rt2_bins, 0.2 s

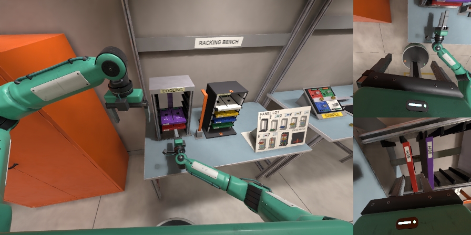R 665 -11 889, 99 14 0, 0 0 100, 42. L 475 160 1211, 0 0 -100, 0 -100 0, 110. Base. Camera 138 -2 1528, 73 -2 -68, -3 -100 0

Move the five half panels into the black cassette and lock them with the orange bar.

0 147 131 129 128 128 128 157 128 128 128 128 128 128 0 128 128 128
